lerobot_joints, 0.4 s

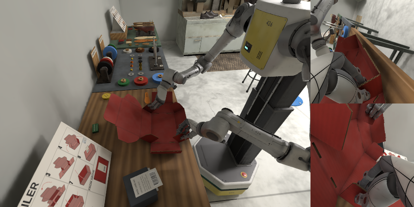R joints 21 17 -41 99 27 -48 -55, 638 -12 64, 67 1 -74, -1 100 0, 0, tips 17 42 133, 26 55 135, 6 55 134, -11 54 131. L joints -3 44 -26 125 50 -51 -66, 489 227 64, 57 -1 -82, 2 100 0, 0, tips 17 -42 134, 24 -55 135, 5 -54 135, -12 -53 132. Torso joints 834. Base. Camera 636 709 715, -2 -76 -65, -100 5 -2
{"right_j1.pos": 21.4, "right_j2.pos": 17.1, "right_j3.pos": -41.3, "right_j4.pos": 99.1, "right_j5.pos": 26.6, "right_j6.pos": -48.3, "right_j7.pos": -55.0, "right_grip.pos": 0, "right_thumb_x.pos": 17.2, "right_thumb_y.pos": 41.8, "right_thumb_z.pos": 133.3, "right_index_x.pos": 25.7, "right_index_y.pos": 54.6, "right_index_z.pos": 135.0, "right_middle_x.pos": 5.8, "right_middle_y.pos": 55.1, "right_middle_z.pos": 134.4, "right_ring_x.pos": -10.6, "right_ring_y.pos": 54.4, "right_ring_z.pos": 131.2, "left_j1.pos": -2.6, "left_j2.pos": 43.5, "left_j3.pos": -26.3, "left_j4.pos": 125.5, "left_j5.pos": 49.7, "left_j6.pos": -50.6, "left_j7.pos": -65.7, "left_grip.pos": 0, "left_thumb_x.pos": 17.1, "left_thumb_y.pos": -42.0, "left_thumb_z.pos": 134.0, "left_index_x.pos": 24.2, "left_index_y.pos": -55.2, "left_index_z.pos": 134.7, "left_middle_x.pos": 4.5, "left_middle_y.pos": -54.2, "left_middle_z.pos": 134.8, "left_ring_x.pos": -11.5, "left_ring_y.pos": -52.9, "left_ring_z.pos": 131.5, "t1.pos": 834.3, "forward.pos": 0.0, "left.pos": 0.0, "turn_left.pos": 0.0}

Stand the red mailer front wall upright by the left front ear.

{"right_j1.pos": 17.3, "right_j2.pos": 15.4, "right_j3.pos": -40.7, "right_j4.pos": 101.4, "right_j5.pos": 21.9, "right_j6.pos": -49.1, "right_j7.pos": -54.4, "right_grip.pos": 0, "right_thumb_x.pos": 17.2, "right_thumb_y.pos": 76.8, "right_thumb_z.pos": 114.3, "right_index_x.pos": 19.9, "right_index_y.pos": 36.4, "right_index_z.pos": 125.9, "right_middle_x.pos": 5.5, "right_middle_y.pos": 47.1, "right_middle_z.pos": 130.1, "right_ring_x.pos": -10.5, "right_ring_y.pos": 46.7, "right_ring_z.pos": 127.4, "left_j1.pos": 10.3, "left_j2.pos": 44.9, "left_j3.pos": -27.6, "left_j4.pos": 117.2, "left_j5.pos": 65.2, "left_j6.pos": -63.7, "left_j7.pos": -59.1, "left_grip.pos": 0, "left_thumb_x.pos": 21.1, "left_thumb_y.pos": -81.9, "left_thumb_z.pos": 111.9, "left_index_x.pos": 20.0, "left_index_y.pos": -34.0, "left_index_z.pos": 123.6, "left_middle_x.pos": 5.7, "left_middle_y.pos": -43.0, "left_middle_z.pos": 128.6, "left_ring_x.pos": -11.0, "left_ring_y.pos": -46.7, "left_ring_z.pos": 128.4, "t1.pos": 833.8, "forward.pos": 0.0, "left.pos": 0.0, "turn_left.pos": 0.0}
